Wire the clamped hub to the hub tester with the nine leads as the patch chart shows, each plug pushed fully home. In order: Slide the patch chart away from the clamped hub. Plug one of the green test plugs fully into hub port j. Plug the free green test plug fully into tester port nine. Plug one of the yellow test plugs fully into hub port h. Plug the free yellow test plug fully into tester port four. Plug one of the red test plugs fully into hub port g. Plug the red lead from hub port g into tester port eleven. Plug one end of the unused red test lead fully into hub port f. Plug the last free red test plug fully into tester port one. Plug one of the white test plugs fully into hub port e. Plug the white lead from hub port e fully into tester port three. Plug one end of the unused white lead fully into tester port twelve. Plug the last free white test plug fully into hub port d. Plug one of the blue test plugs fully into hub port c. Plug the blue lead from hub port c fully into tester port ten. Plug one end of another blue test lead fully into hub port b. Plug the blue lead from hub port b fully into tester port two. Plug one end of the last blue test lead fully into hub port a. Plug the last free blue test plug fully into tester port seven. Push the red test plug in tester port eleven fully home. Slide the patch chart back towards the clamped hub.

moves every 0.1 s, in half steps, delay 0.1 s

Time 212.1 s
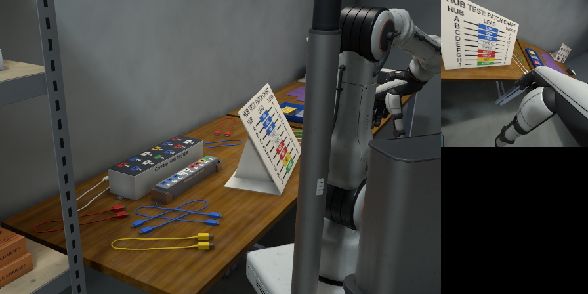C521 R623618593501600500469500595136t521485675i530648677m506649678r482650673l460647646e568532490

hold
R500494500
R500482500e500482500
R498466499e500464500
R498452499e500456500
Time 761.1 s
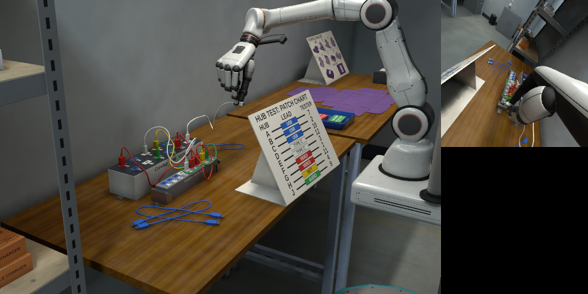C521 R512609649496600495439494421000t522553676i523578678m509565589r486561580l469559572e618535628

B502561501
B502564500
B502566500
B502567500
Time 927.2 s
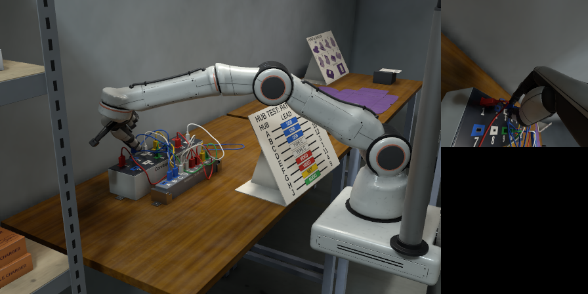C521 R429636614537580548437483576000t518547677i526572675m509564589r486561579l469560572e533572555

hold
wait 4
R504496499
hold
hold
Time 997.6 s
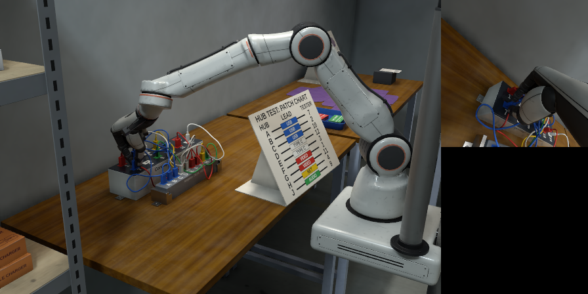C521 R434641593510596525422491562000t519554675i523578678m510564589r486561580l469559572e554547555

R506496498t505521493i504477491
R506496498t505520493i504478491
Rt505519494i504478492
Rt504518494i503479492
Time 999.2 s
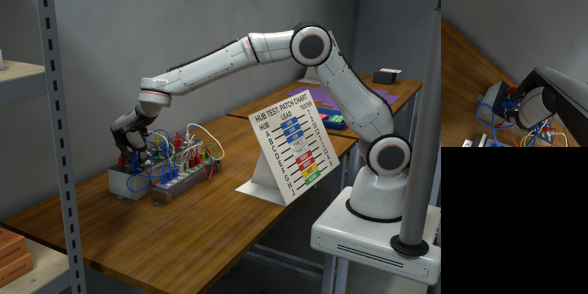C521 R434640592510596525422492562015t522540677i522590678m509561605r486557594l470555585e555547555

R496470493
R496460491t499503500
R493444490
R492432488
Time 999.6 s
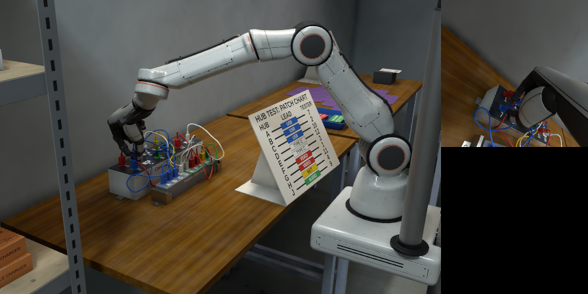C521 R432631590510596525422492562011t521543677i522590678m509561605r486557594l470555585e555546554

R492432488
R496440491
R499464496
hold
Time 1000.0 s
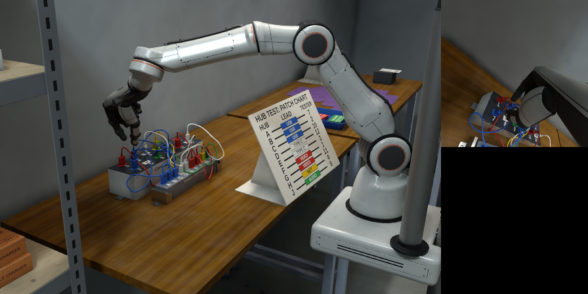C521 R431619588510596525422492562011t521544677i522590678m509561605r486557594l470555585e556545553

hold
hold
hold
R512470500t500494500i499506500
R522438497t500493500
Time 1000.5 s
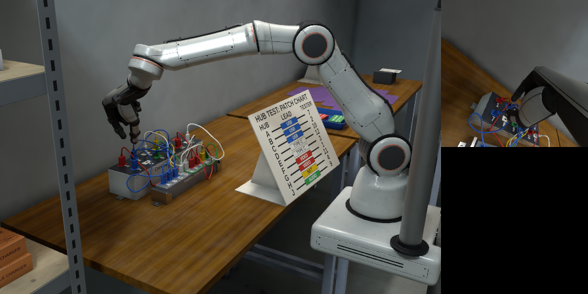C521 R431619588511596525422492562011t521543677i522590678m509562605r486557594l470555585e557545553

R533406495
R545398499i500502500
R567418518493500497500
R590452542488502493500
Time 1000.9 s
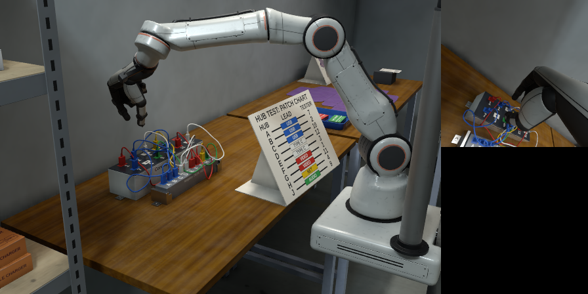C521 R439600588510596525422492562021t521537677i521596678m509562605r486557594l470555585e567538553

R603478559486502493500
R611488563485502491500
R615492566485502491500
R614492564485502491500
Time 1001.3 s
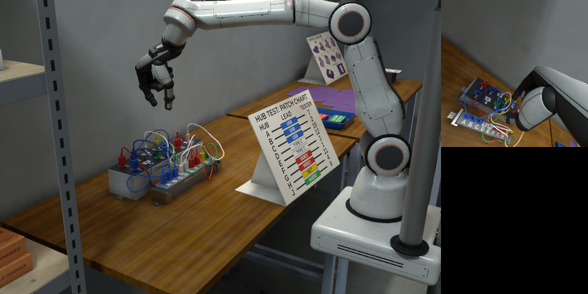C521 R461595599515598515422502563021t521537677i522596678m509562605r486557594l470555585e585531557

R615492566483502489500
R611492564483502489500
R612494565483502489500
R611494564485502491500
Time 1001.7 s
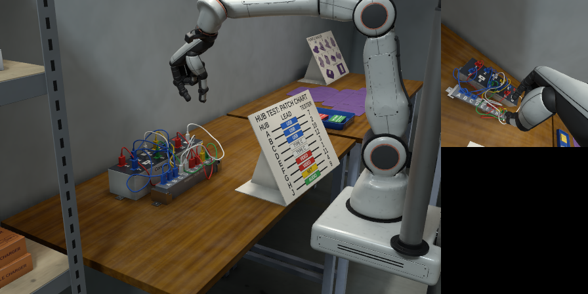C521 R486594613521598503423514563021t521537677i522596678m509562605r486557594l470555585e599528557

R612494565485502491500
R614494564486502490500
R611494564486502490500
R609492565485502488500
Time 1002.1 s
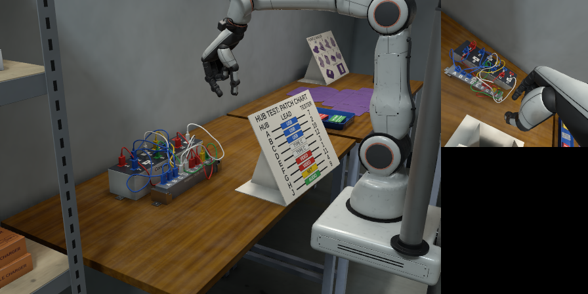C521 R510593626526596491425525561021t521537677i522596678m509562605r486557594l470555585e606527555

R610494566483502489500
R612496565483502489500
R611496564486502490500
R608496563486502490500
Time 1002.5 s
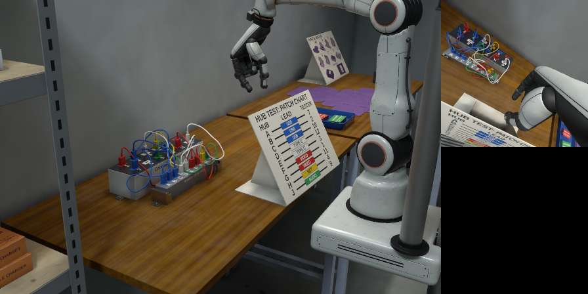C521 R534592639531593479428537558021t521537677i522596678m509562605r486557594l470555585e606528557

R599504552486500490500
R582516537489500490500
R554526517
R527528501
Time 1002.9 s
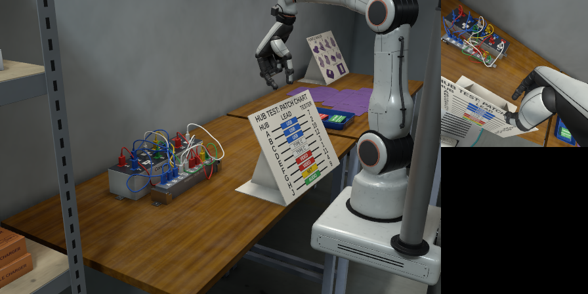C521 R554594648535589471430545555021t521537677i522596678m509562605r486557594l470555585e606528560

R510518493
hold
hold
hold
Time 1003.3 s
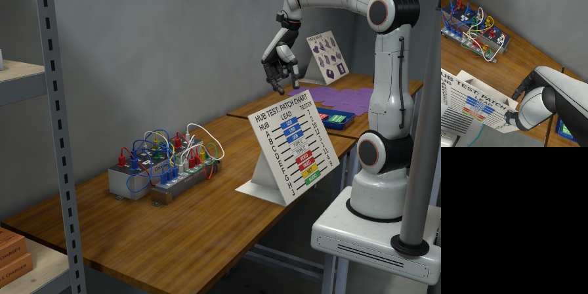C521 R556597647536589471431546555021t521537677i522596678m509562605r486557594l470555585e606528560

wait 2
R499500498
hold
R501500497
R501500497
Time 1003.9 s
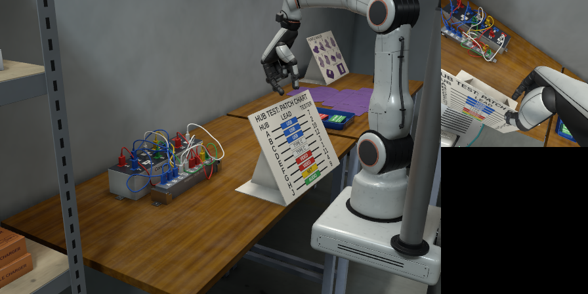C521 R556597647536589471431546555021t521537677i522596678m509562605r486557594l470555585e606528560

hold
R497496499t500504500i500498500
R486482500t500506500i500496500
R467468500502500503500t500506500i500496500
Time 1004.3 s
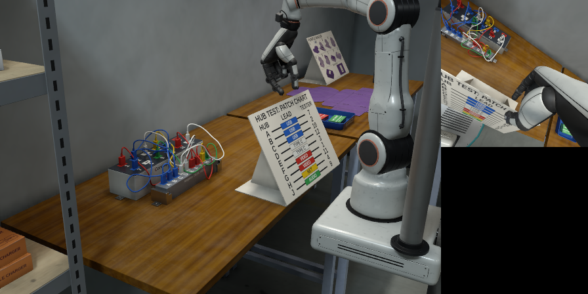C521 R555595647536589471431546555017t521540677i522594678m509562605r486557594l470555585e606528560

R440474499512500514500t500505500i500496500
R418490492522500526500i500496500
R405508486529502536500t500504499i500496499m500500499r500500499l500500499
R399522485532502541500t500501500i500499500m499500500r499500500
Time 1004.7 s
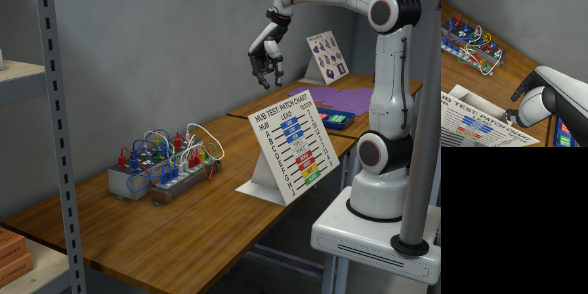C521 R537593647521596484425527560009t521545677i522589678m509561605r486557594l470555585e608527555

R396530487526502533500t500504499i500497499r500500499
R390532489520502523500t501509498i501492498m500500497r500501497l500501497
R384536490512502514500t500499500i499501500m500500501r500500501l500500501
R384536490505502508500i499502501r500500501
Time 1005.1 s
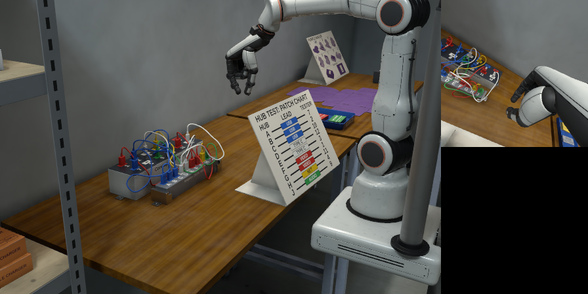C521 R512600646505600497423506563000t522551675i523584676m509561603r486557592l469556583e608527555

R382534491503502505500r500500502l501500502
R385534492505502504500t500497501
R382534491508502502500i501500500
R384534490510502501500t500499500
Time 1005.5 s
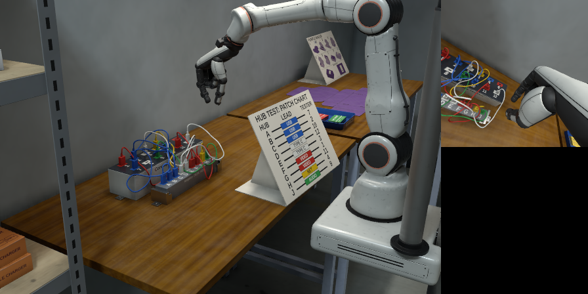C521 R486608644505600500424504565009t521545677i522588678m509561606r486557594l470556585e594530564

R391540490509500499500
R401548491509500499500
R427564495
R457578497504500502500
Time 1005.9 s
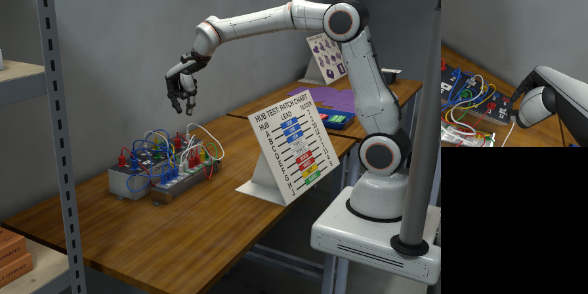C521 R465619643508600505424502565009t521544676i523588678m509561606r486557594l470556585e577536571

R483570499i499500500
R497550499
R503524501
hold
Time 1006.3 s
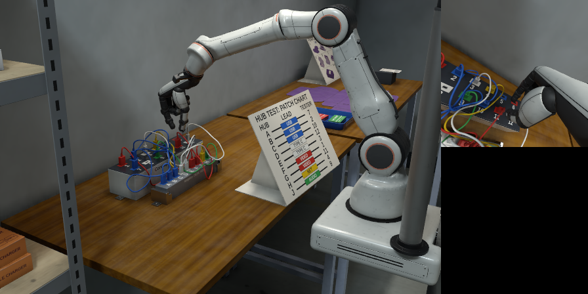C521 R463630643507600506424501565009t521544676i522588678m509561606r486557594l470556585e574538572

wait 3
Rm499500500
R503498501
hold
Ri501500500
hold
R504498499
Rm499500500
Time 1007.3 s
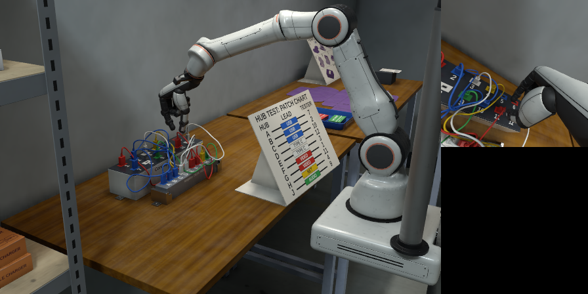C521 R463630643507600506424501565009t521544676i523588678m508562606r486557594l470556585e574537572

R503506501
R502516499
R502526496m499500500
R502530496i501500500
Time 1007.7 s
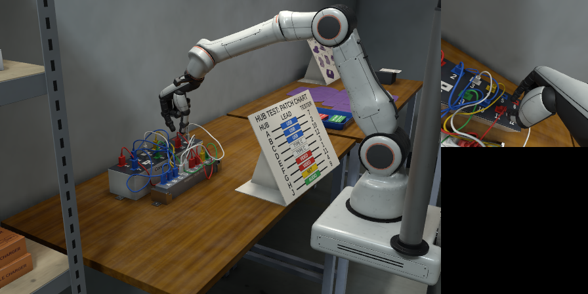C521 R463633643507600506424501565009t521544676i523588678m507562606r486557594l470556585e573538573

R502530496
R499526496i501501500m499500499
R501520494i501501500
R501512497
